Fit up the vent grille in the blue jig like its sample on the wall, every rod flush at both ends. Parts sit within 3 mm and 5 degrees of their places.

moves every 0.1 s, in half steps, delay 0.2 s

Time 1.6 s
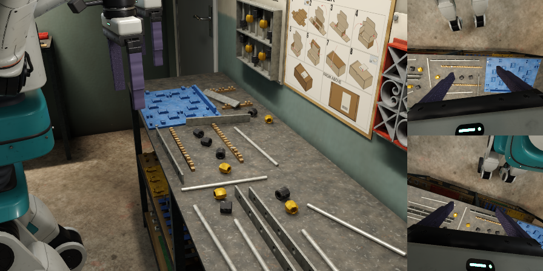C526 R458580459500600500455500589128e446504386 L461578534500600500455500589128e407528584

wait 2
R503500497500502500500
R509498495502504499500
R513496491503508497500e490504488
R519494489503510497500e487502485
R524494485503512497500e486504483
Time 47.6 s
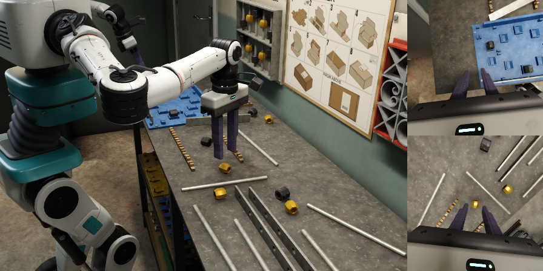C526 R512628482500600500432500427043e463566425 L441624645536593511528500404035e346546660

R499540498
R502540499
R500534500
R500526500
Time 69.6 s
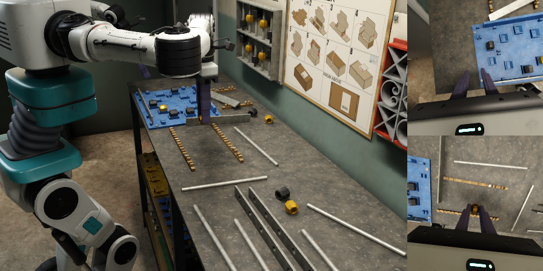C526 R497619524500600499530499405026e491549449 L441624645536593511528500404035e346546660

R486502607501502502500
R486500607
R484502608
R486504607502500499500
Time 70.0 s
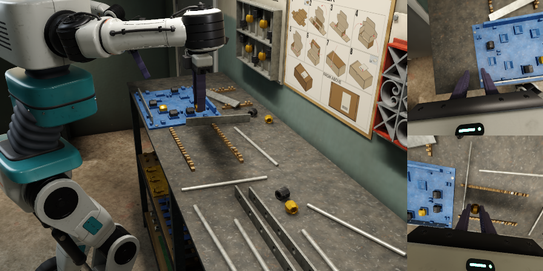C526 R494619547499600499529499404026e501544473 L441624645536593511528500404035e346547660

R486506607
R486504610
R486504610
R487506605e483498601
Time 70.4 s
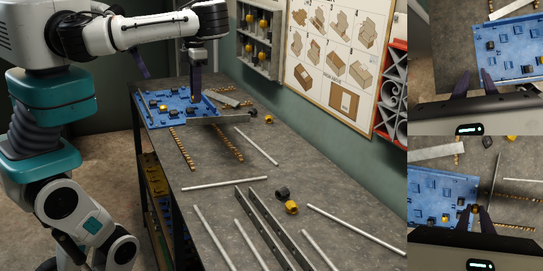C526 R491621571500600499529499404026e503544498 L441624645536593511528500404035e346547660

R487518595
R491530582
R496542548
R500542516
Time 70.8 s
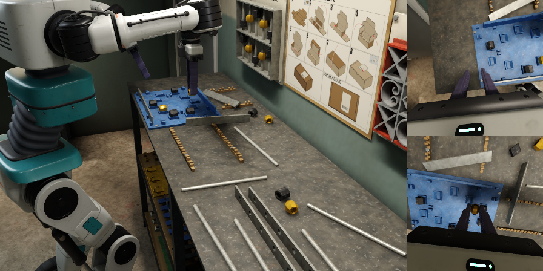C526 R488625592500600499529499404026e499546519 L441624645536593511528500404035e346547660

R502526499
hold
hold
R502500499
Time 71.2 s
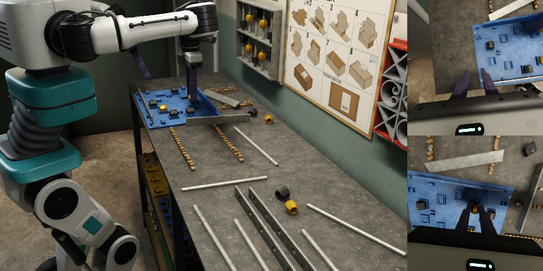C526 R488630594500600500529500404026e499549521 L441624645536593511528500404035e346547660

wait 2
R499514498500502500500
R499530498
R500532500
R501524502
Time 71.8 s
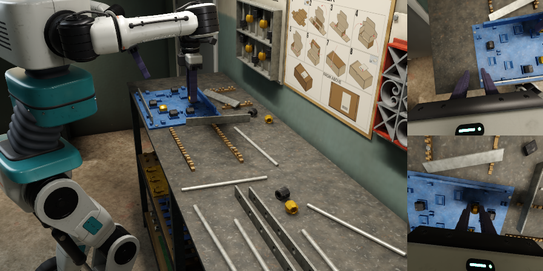C526 R488634593500600500528500404026e499550521 L441624645536593511528500404035e346547660

R500514500
hold
hold
R500502500500500500511
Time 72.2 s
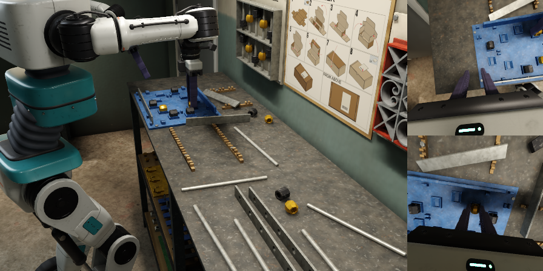C526 R488637594500600500528500404026e498552522 L441624645536593511528500404035e346547660

hold
hold
hold
hold
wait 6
